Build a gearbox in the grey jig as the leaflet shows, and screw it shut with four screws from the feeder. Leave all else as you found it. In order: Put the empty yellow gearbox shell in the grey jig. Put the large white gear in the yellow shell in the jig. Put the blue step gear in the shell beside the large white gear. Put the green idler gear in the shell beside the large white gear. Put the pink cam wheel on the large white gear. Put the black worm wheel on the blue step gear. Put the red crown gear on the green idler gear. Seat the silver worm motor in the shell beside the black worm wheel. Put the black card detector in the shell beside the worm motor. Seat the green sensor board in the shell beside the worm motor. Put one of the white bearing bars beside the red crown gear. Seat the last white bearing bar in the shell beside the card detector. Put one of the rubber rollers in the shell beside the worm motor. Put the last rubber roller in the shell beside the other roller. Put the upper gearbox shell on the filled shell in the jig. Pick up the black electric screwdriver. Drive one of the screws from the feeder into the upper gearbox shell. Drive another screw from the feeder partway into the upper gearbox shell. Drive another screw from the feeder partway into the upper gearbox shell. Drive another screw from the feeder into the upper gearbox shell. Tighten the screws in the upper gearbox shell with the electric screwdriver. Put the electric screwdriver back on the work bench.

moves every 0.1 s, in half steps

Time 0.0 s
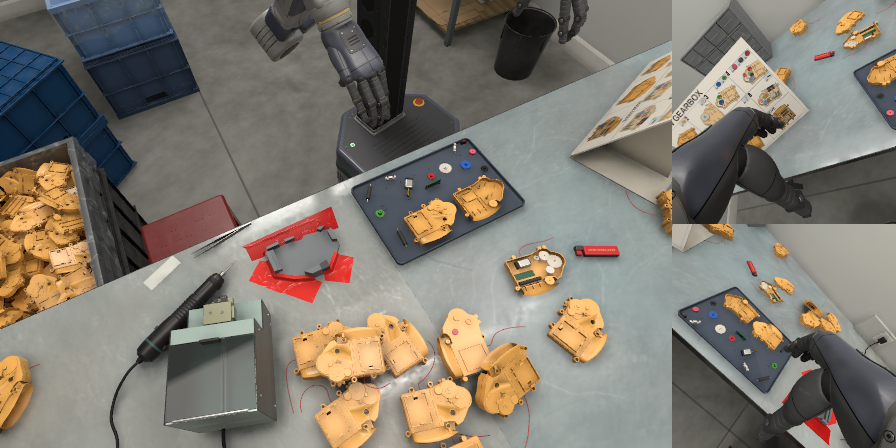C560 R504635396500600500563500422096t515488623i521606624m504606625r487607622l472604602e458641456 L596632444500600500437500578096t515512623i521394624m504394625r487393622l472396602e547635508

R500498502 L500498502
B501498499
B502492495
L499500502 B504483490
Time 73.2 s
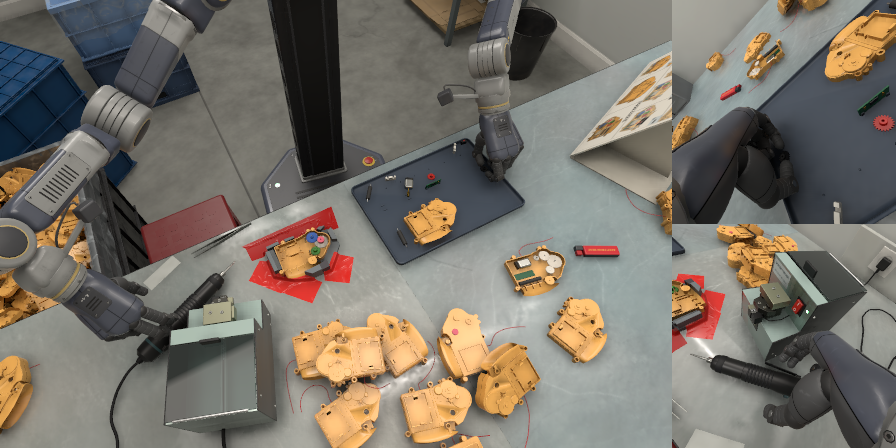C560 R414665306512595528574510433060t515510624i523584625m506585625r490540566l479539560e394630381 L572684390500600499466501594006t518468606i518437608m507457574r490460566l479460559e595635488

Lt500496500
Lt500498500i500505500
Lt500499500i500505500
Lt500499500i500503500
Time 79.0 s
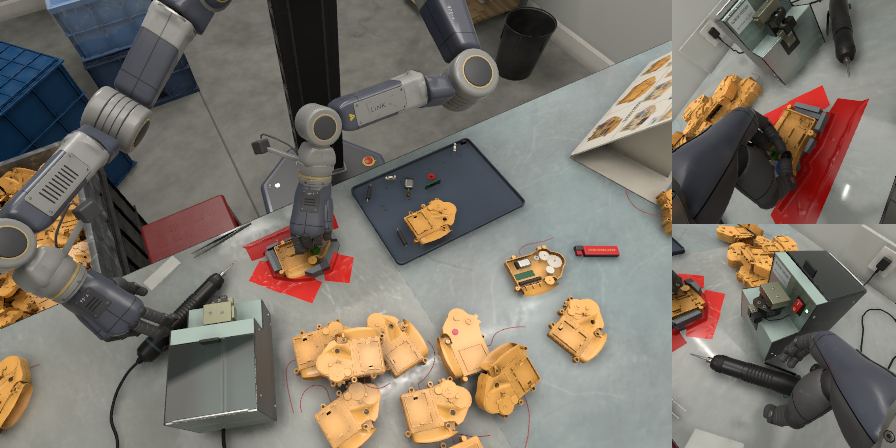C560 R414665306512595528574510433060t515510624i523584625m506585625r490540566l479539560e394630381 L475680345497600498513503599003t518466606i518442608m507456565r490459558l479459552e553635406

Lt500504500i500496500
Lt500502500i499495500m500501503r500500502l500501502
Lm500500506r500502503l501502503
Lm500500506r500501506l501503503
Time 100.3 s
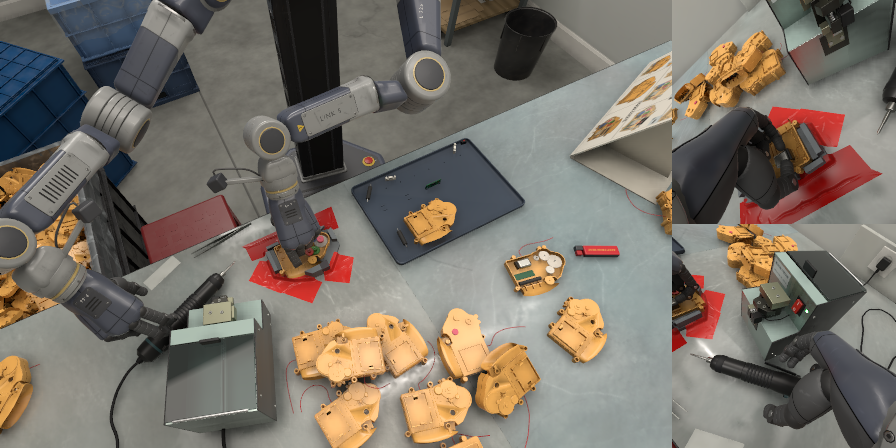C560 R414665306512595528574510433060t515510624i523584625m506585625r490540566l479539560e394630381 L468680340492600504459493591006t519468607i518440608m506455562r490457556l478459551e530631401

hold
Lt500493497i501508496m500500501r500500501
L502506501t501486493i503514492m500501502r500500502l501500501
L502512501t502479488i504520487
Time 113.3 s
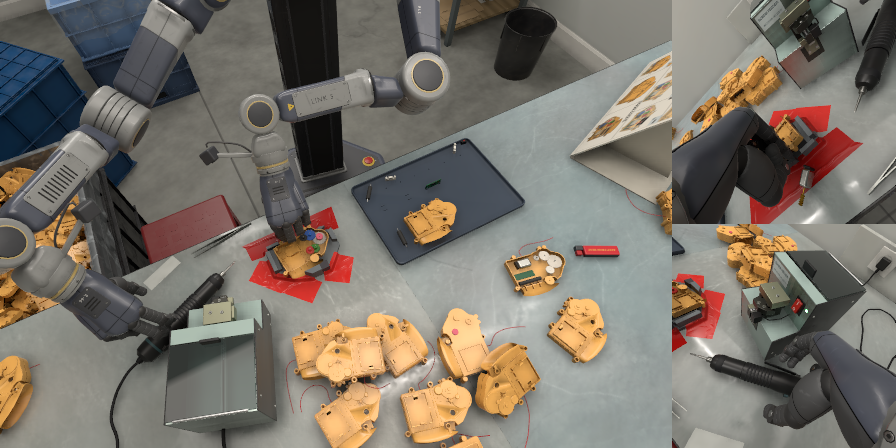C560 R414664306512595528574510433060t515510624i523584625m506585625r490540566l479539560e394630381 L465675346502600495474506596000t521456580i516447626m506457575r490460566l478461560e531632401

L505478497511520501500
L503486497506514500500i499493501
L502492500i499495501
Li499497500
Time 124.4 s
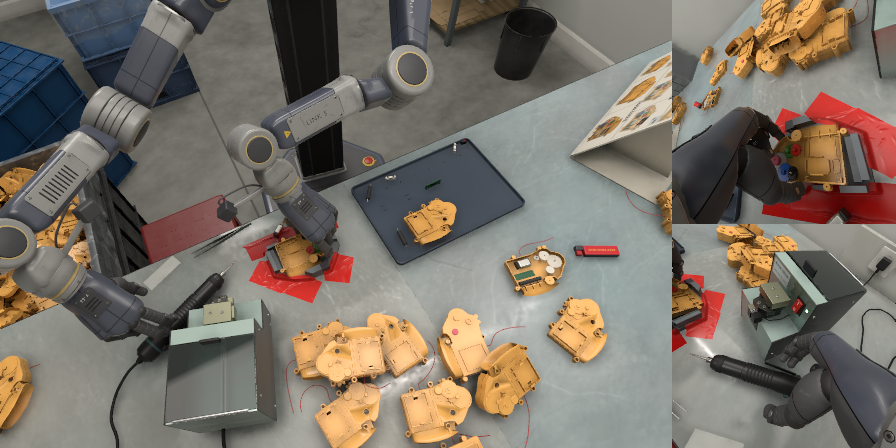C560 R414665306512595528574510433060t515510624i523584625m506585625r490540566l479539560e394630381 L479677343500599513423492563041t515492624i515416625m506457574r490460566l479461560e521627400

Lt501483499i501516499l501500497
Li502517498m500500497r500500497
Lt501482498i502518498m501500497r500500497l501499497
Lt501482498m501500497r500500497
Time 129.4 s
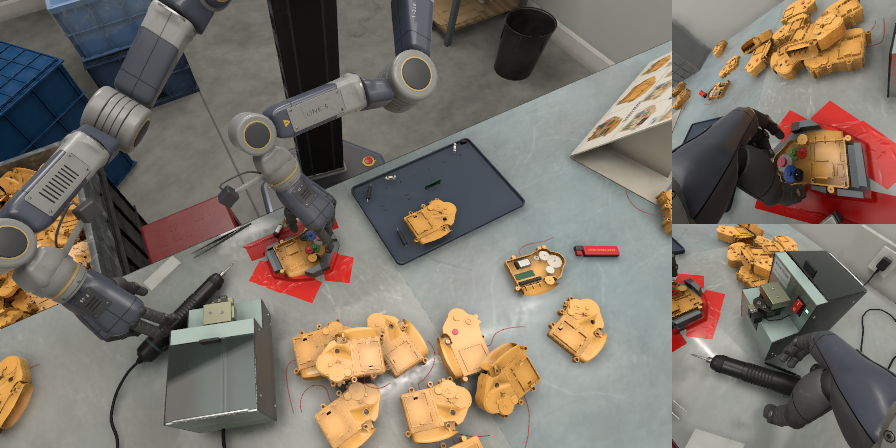C560 R414665306512595528574510433060t515510624i523584625m506585625r490540566l479539560e394630381 L478674344498600498417499555046t515495624i515412625m506457574r490460566l479461559e523630401

L500478502503492495500
L502488501501496498500
L501496504
hold
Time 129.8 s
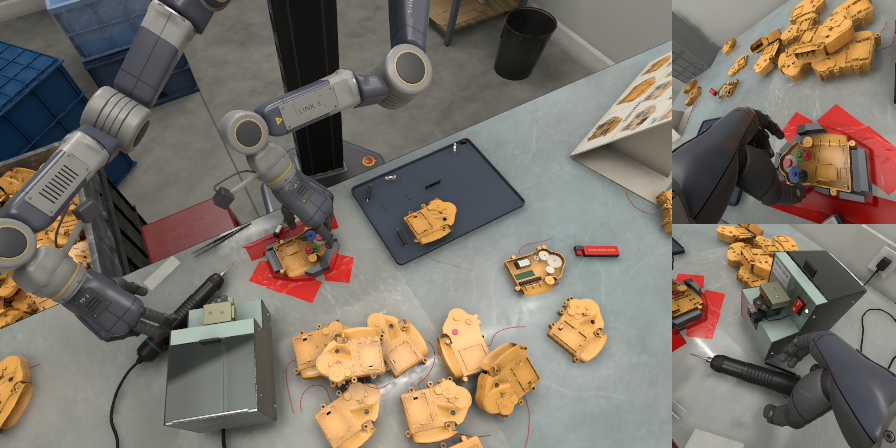C560 R414665306512595528574510433060t515510624i523584625m506585625r490540566l479539560e394630381 L478671344500600500414500552046t515495624i515412625m506457574r490460566l478461559e521627400

L500498502500500500500
hold
hold
L488500509t500496500i500504500
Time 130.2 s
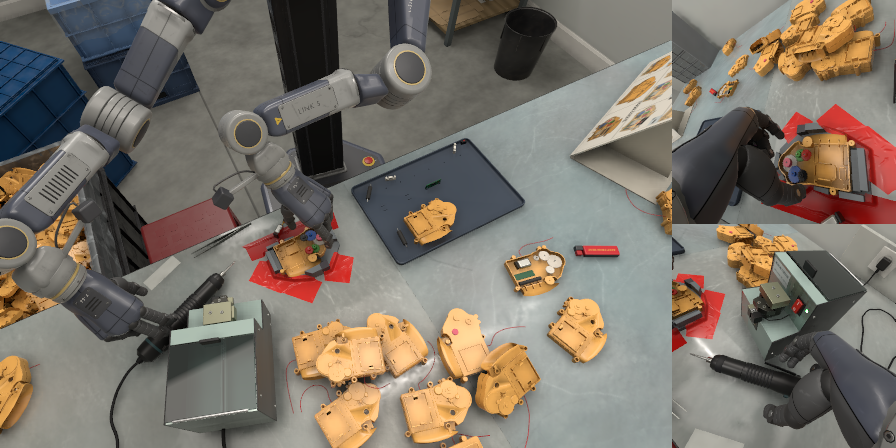C560 R414665306512595528574510433060t515510624i523584625m506585625r490540566l479539560e394630381 L478671344500600500414500552046t515495624i515412625m506457574r490460566l478461559e520627400

L474502519t500489500i500511500
L457502527t500489500i500512500
L446504532500498500500t500490500i500510500
L441504536t500497500i500504500r500500499
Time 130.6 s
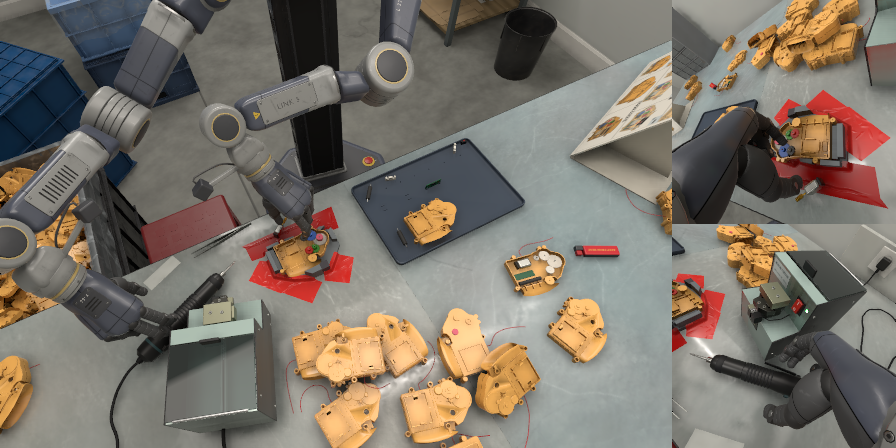C560 R414665306512595528574510433060t515510624i523584625m506585625r490540566l479539560e394630381 L467672350500600500414500551028t515483625i515425626m506457574r490460566l478461560e513626402

L443506535t500501500i500502500r499500500
L457514527t500502500i500501500r499500500
L473524517t500494499i500508499m500500499r500500499l500500499
L488530509t500497500i500501500m499500500r501500500l501500500
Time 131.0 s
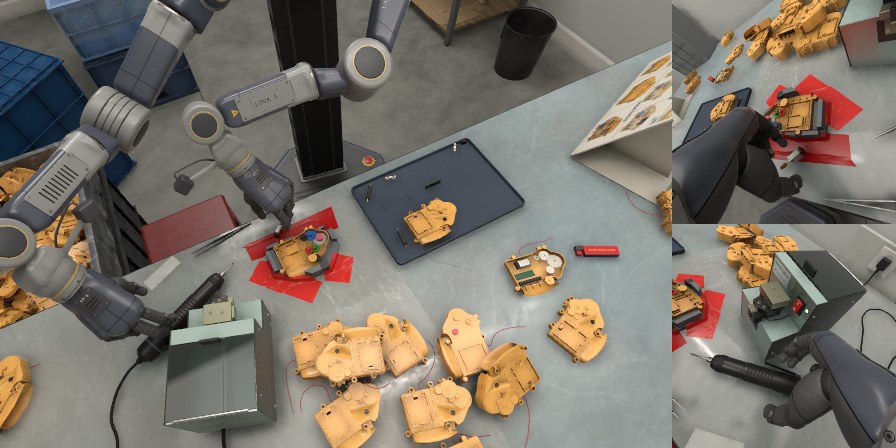C560 R414665306512595528574510433060t515510624i523584625m506585625r490540566l479539560e394630381 L458677354500600500414500551024t515482624i515429625m506457574r490460566l478461559e504627405

L495528505t500494499i500504499m500500499
L497516505t500500501i500496500m500500501
L493504506
L489496507t500501500
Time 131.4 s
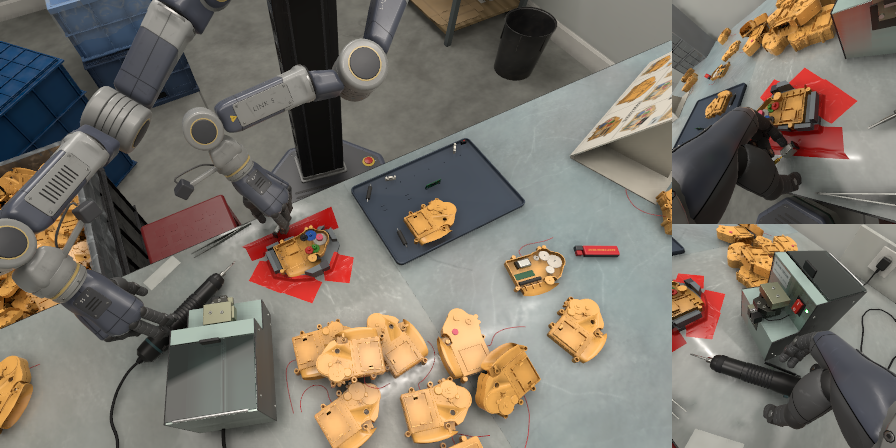C560 R414665306512595528574510433060t515510624i523584625m506585625r490540566l479539560e394630381 L457680355500600500414500551024t515480625i515426625m506457574r491460566l479461559e502628406

L489492507
L492492508
L492494508
L491494506
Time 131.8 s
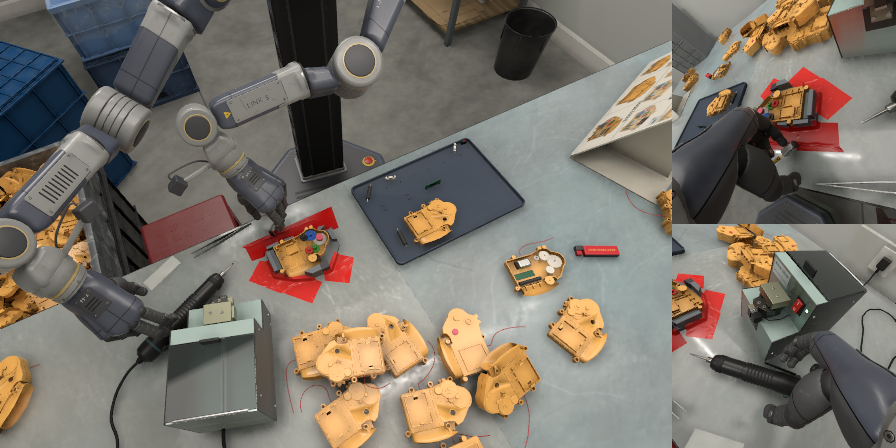C560 R414665306512595528574510433060t515510624i523584625m506585625r490540566l479539560e394630381 L454679356500600500414500551024t515480624i515426625m506457575r491460566l479461559e500627407

L495490503
L506478500
L516468496
L521468495e519486485
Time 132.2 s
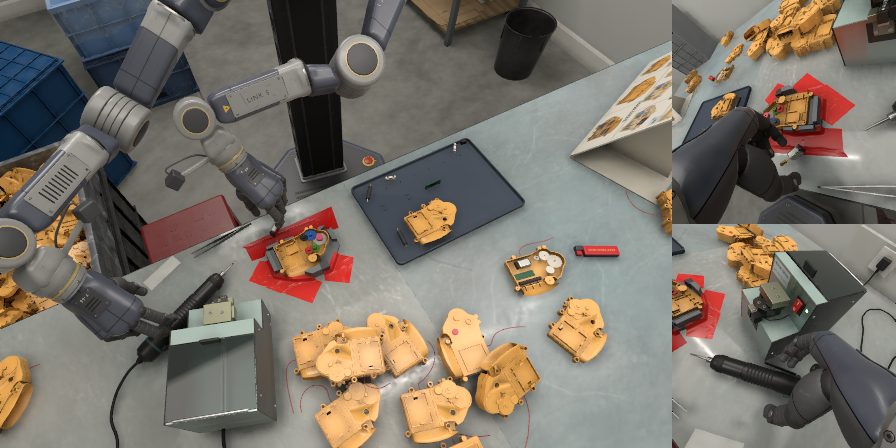C560 R414665306512595528574510433060t515510624i523584625m506585625r490540566l479539560e394630381 L456674355500600500414500551024t515480624i515426625m506457575r491460566l479461559e501625406

L519474495
L512484499
hold
hold
hold
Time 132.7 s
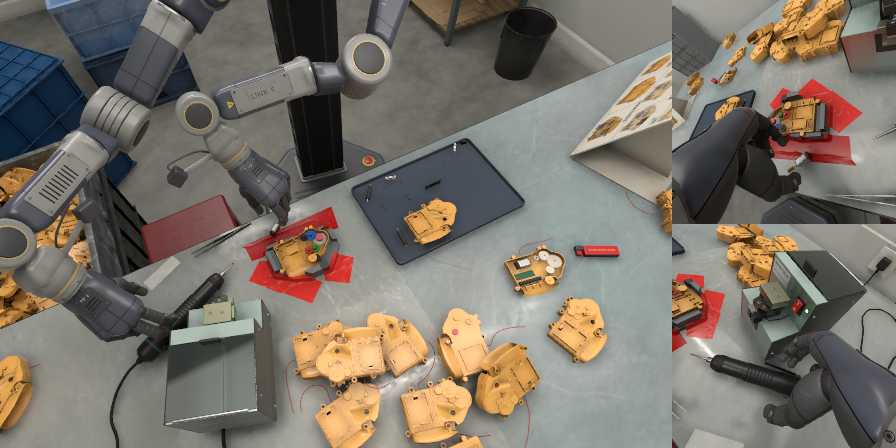C560 R414665306512595528574510433060t515510624i523584625m506585625r490540566l479539560e394630381 L458671355500600500414500551024t515480624i515426625m506457575r491460566l479461559e504624404

L500512502
L499526502
L497534505
L495534505
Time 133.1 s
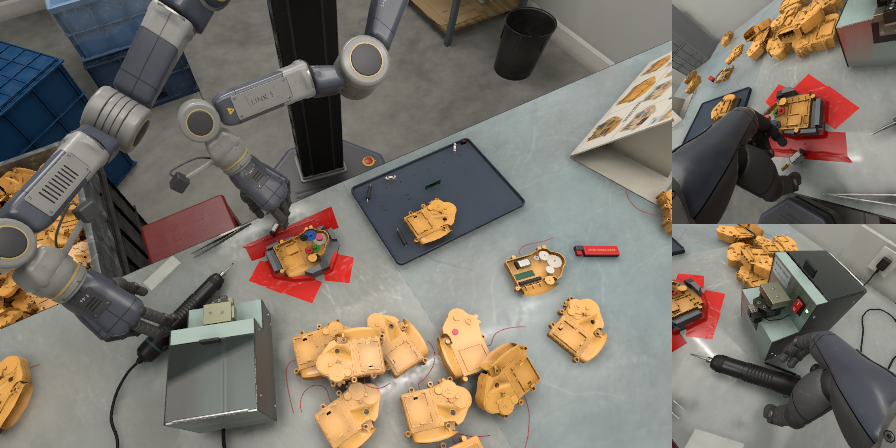C560 R414665306512595528574510433060t515510624i523584625m506585625r490540566l479539560e394630381 L457676355500600500414500551024t515480624i515426625m506457575r491460566l479461559e503626405

L493522506
L491508506
L493496506
L493490506
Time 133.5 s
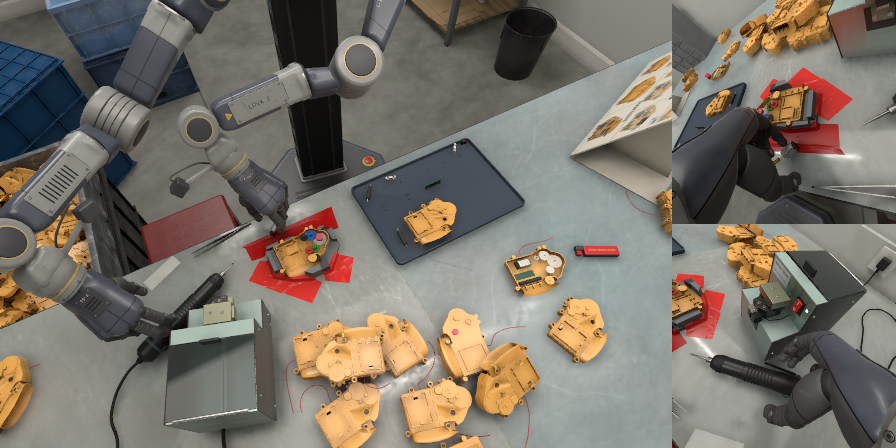C560 R414665306512595528574510433060t515510624i523584625m506585625r490540566l479539560e394630381 L455679355500600500414500551024t515480624i515426625m506457575r491460566l479461559e501626407

L493490506
L492492508
L490496509
L488498509
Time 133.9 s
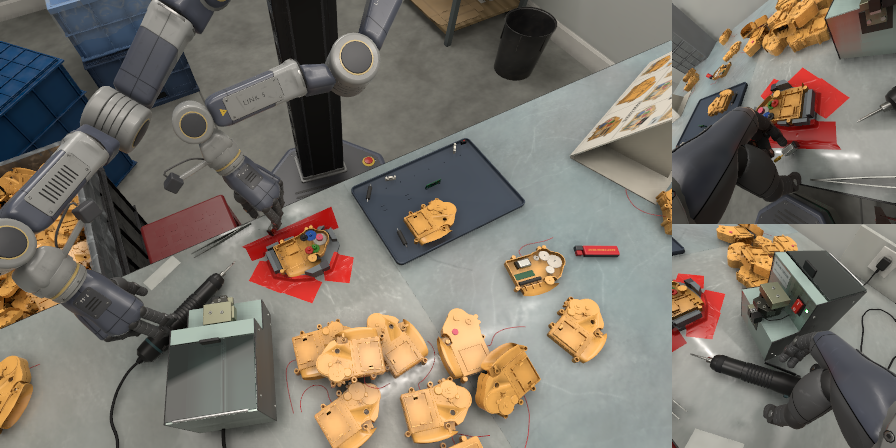C560 R414665306512595528574510433060t515510624i523584625m506585625r490540566l479539560e394630381 L453678356500600500414500551024t515480624i515426625m506457575r491460566l479461559e499625407

L488496509
L489494507
L497484503
L504472501
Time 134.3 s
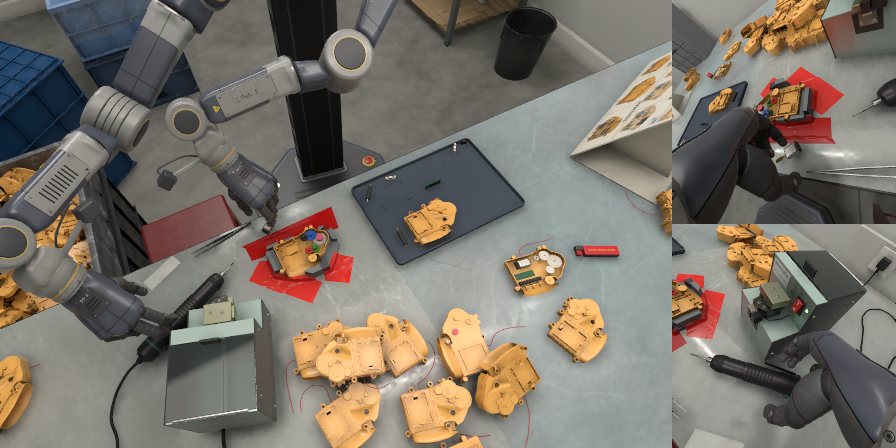C560 R414665306512595528574510433060t515510624i523584625m506585625r490540566l479539560e394630381 L451676357500600500414500551024t515480624i515426625m506457575r491460566l479461559e496624408

L510466499
L512470499
L508482500
hold
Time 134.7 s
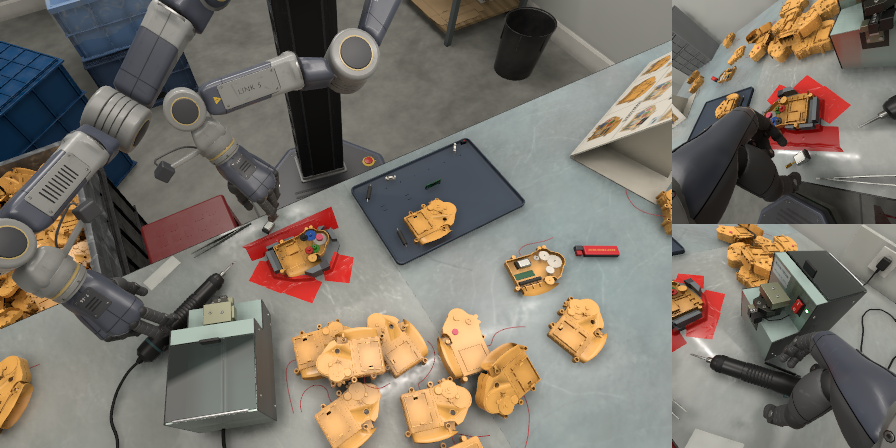C560 R414665306512595528574510433060t515510624i523584625m506585625r490540566l479539560e394630381 L452670357500600500414500551024t515480624i515426625m506457575r491460566l479461559e499623406

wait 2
Lt500501501i500498501
Lt500508502i500492502
Lt500516502i499480501
Lt500525499i500477499
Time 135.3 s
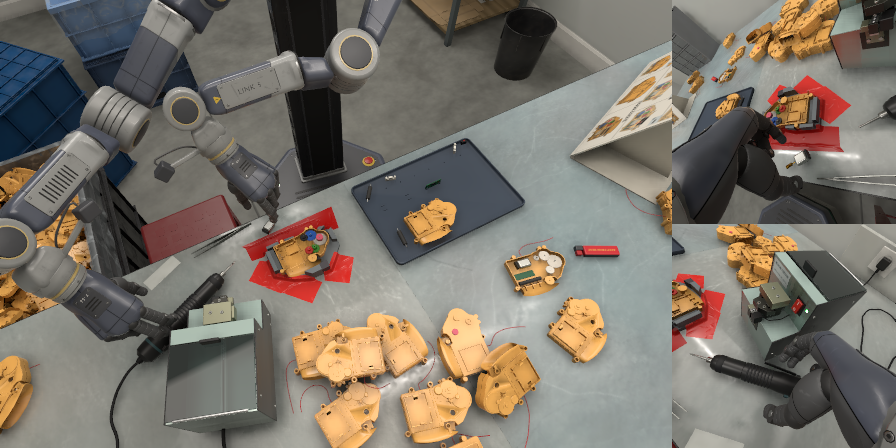C560 R414665306512595528574510433060t515510624i523584625m506585625r490540566l479539560e394630381 L452670357500600500414500551036t515488626i515417627m506457575r491460566l479461559e498623406

Lt500521498i500478497
Lt500517497
hold
hold
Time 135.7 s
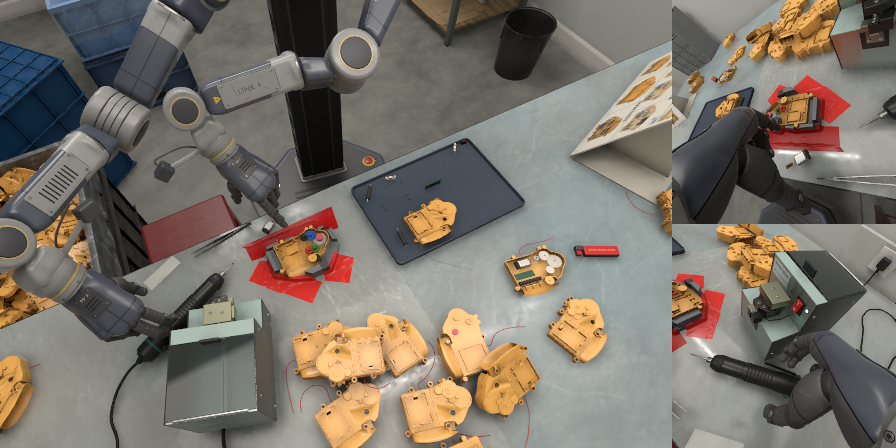C560 R414665306512595528574510433060t515510624i523584625m506585625r490540566l479539560e394630381 L452670357500600500414500551071t515512623i515395624m506457575r491460566l479461559e498623406

hold
hold
L508510500t500492501i500513501
L514522497498500499500t500489501i500516499
L515526494t500486501i500515497
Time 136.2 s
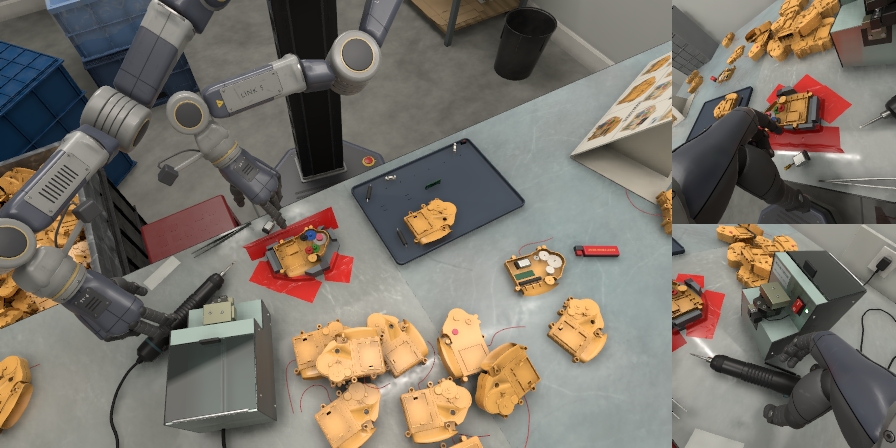C560 R414665306512595528574510433060t515510624i523584625m506585625r490540566l479539560e394630381 L453673356500600500414501551059t515505624i515406625m506457575r491460566l479461559e499624406

L513522495500500498500t500489497i500513486
L508514498t500489490i501512484
Lt501487483i502510487
Li502510495
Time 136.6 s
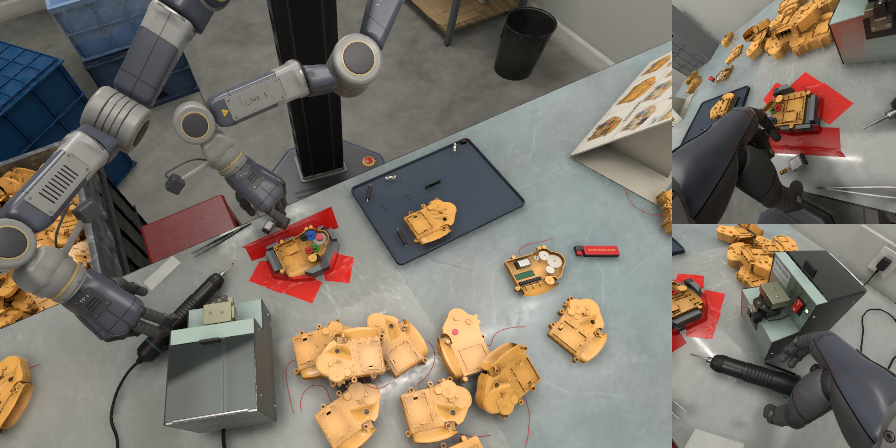C560 R414665306512595528574510433060t515510624i523584625m506585625r490540566l479539560e394630381 L455677355501600500414501551035t516489616i516423609m506457575r491460566l479461559e500625407

Lt501488491i501510499
Lt500489497i500505500
Lt501490499i501504500
Lt499500499i500502499
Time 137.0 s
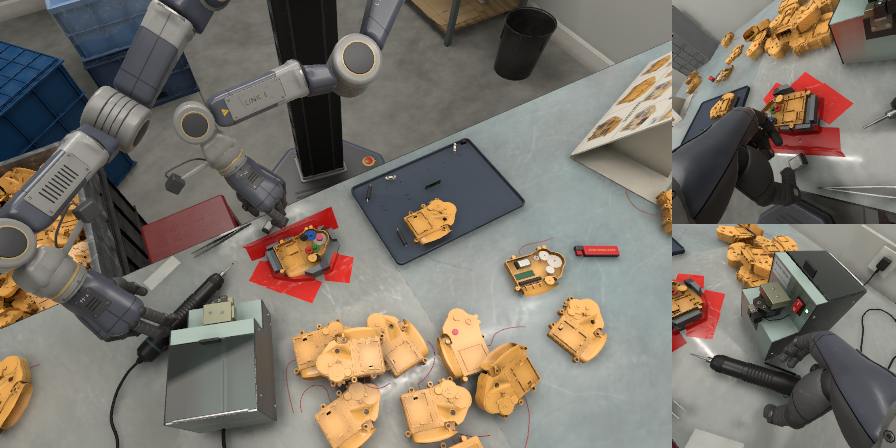C560 R414665306512595528574510433060t515510624i523584625m506585625r490540566l479539560e394630381 L455677355501600500414501551018t517476607i517431608m506457575r491460566l479461559e500625407

Lt500501499i501505499m500500498r500500498l500500499
Lt500501500i500501500m500499500r499500500l500500501
Lt501497500m500499500l500500501
Lt501496500m500500501r500500501l500500501
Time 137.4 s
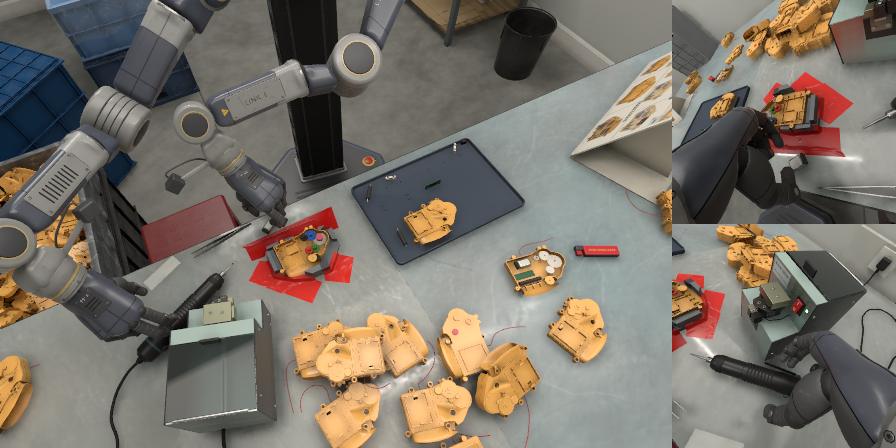C560 R414665306512595528574510433060t515510624i523584625m506585625r490540566l479539560e394630381 L455676355501600500414501551016t517476607i518434607m506456574r490460566l479461560e500625407

L503506503t500498499i500502499l500500499
L501516504t500496498i501505498m500500497r500500497l500500498
L500524502t500499500i500501500m500500499r500499500l500500499
L500526502498500500500i499498501m500500501r500500501l500500501
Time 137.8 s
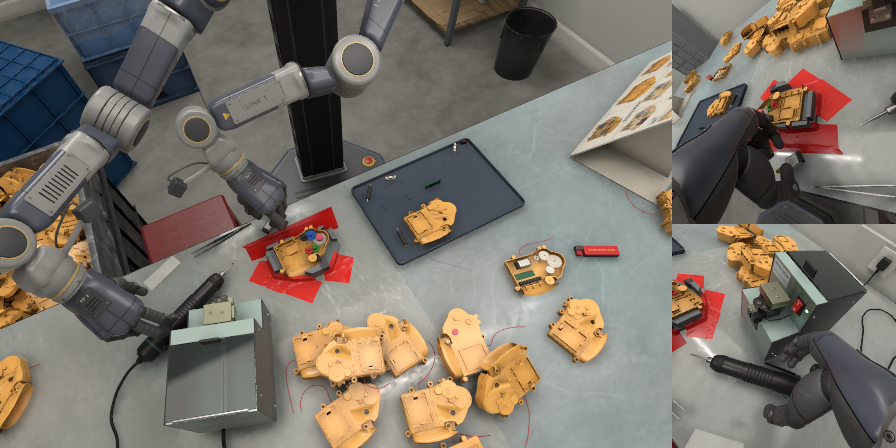C560 R414665306512595528574510433060t515510624i523584625m506585625r490540566l479539560e394630381 L455680355501600500414501551011t517472605i518437606m506456572r490460564l479461558e499626407

L501524504i499497501m500500502
L501518504
L503508503
L502502501
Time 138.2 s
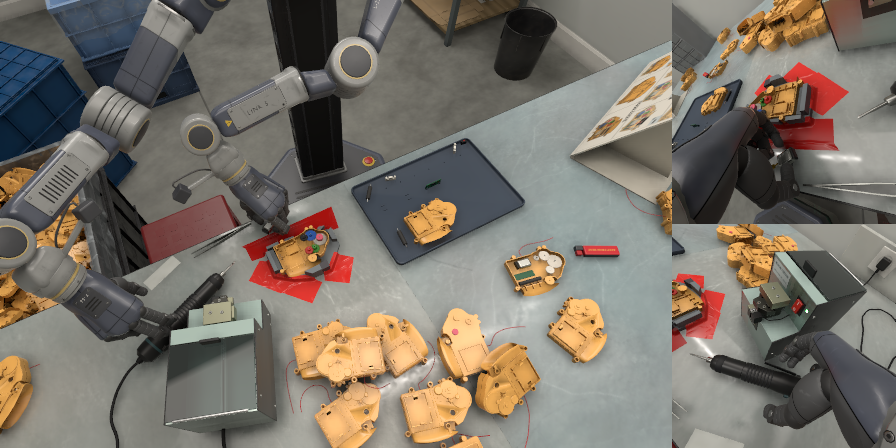C560 R414665306512595528574510433060t515510624i523584625m506585625r490540566l479539560e394630381 L455684355501600499414502551013t517473606i517434607m506456574r490460566l478461560e499628408

hold
Lt500499500
Lt500495500i500505500
hold
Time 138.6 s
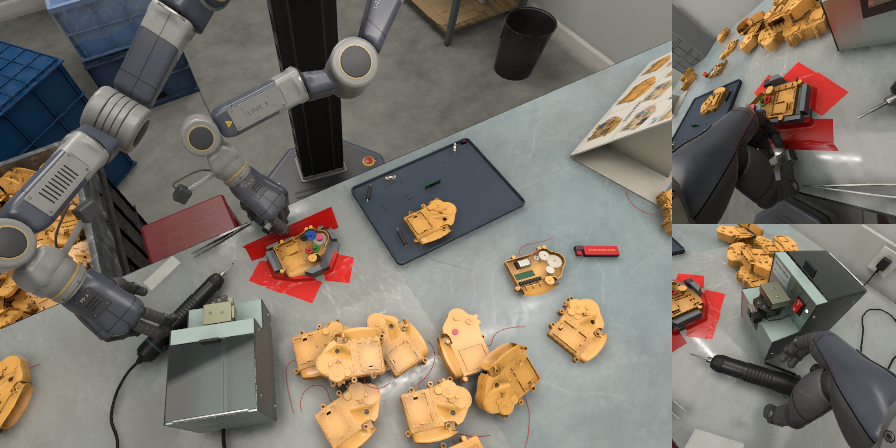C560 R414665306512595528574510433060t515510624i523584625m506585625r490540566l479539560e394630381 L455684355501600499414502551010t517471606i518436608m506456574r490460566l478461560e499628408

hold
Lt500501500i500505500
Lt500503500
Li500505500
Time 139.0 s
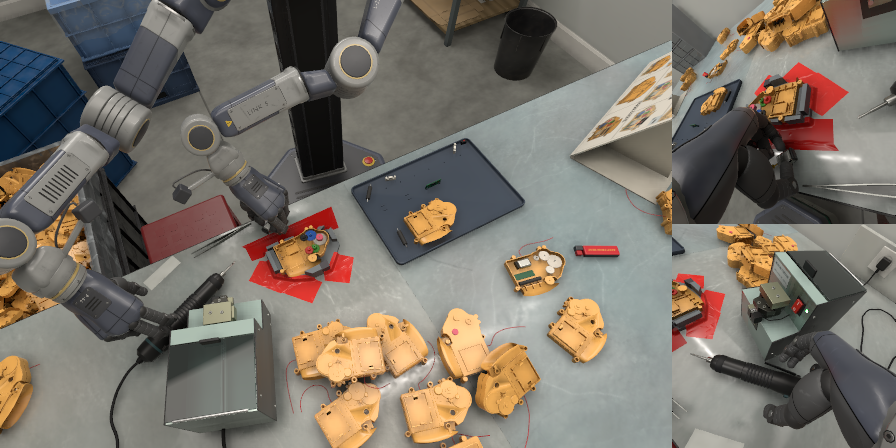C560 R414665306512595528574510433060t515510624i523584625m506585625r490540566l479539560e394630381 L455684355501600499414502551008t517471606i518441608m506456574r490460566l478461560e499628408

Lt500499499i500501499
L501498504t501496499i501502499m500500498r500500498l501500498
Li501502498m500500497r500500497l501500497
Lt501496499i501504498m500500497
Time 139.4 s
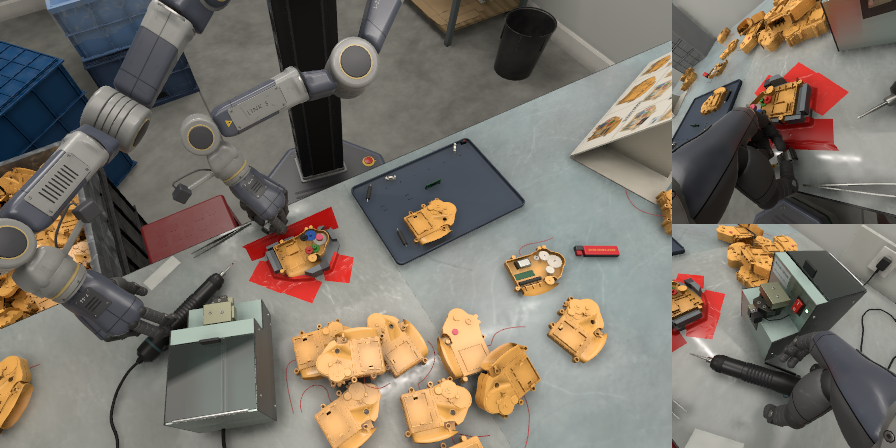C560 R414665306512595528574510433060t515510624i523584625m506585625r490540566l479539560e394630381 L455684355501600499414502551006t518469606i519440608m506456572r490460564l479461558e499628408

Lt500496498i500506497m500500497r500500497l501500497
Lm500500497r500500497
Li501506497m500500497l501500497
L502496501m500500497r500500497
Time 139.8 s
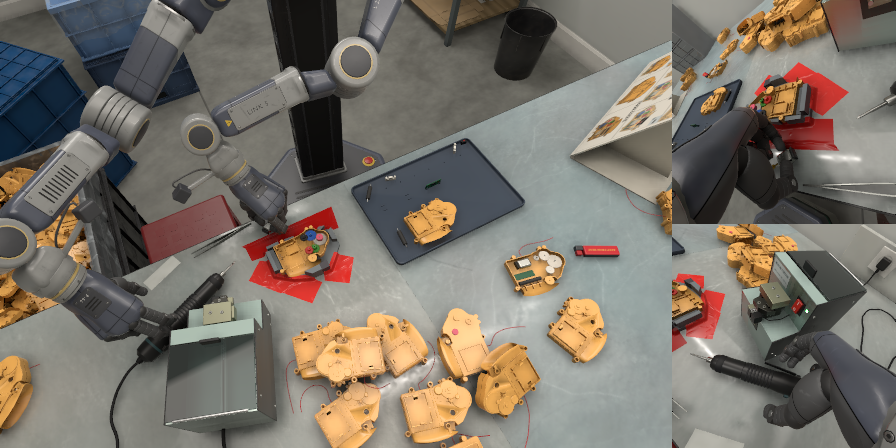C560 R414665306512595528574510433060t515510624i523584625m506585625r490540566l479539560e394630381 L455684355501600499414502551006t518469607i518440608m506456568r490460561l480461555e499628408

L502490501
L502476501m500500497r500500497l500499498
L502460501500502500500e507480486
L511458493500510500500m500500497r499499498e520484481
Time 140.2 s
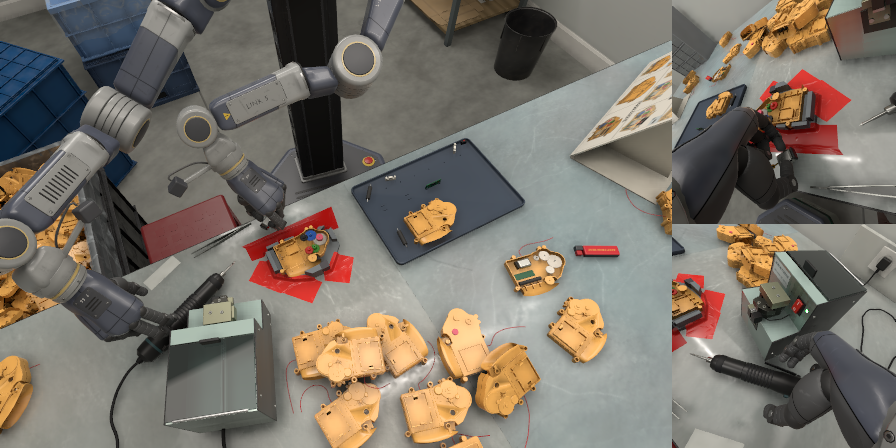C560 R414665306512595528574510433060t515510624i523584625m506585625r490540566l479539560e394630381 L455678355501600499415502553006t518469607i518440608m507456565r491460558l479460553e500626407

L521464484500520500500l500499499
L528478479500530500500
L530492472500534500500m500499498r500499499l500499499
L531498469500536500500
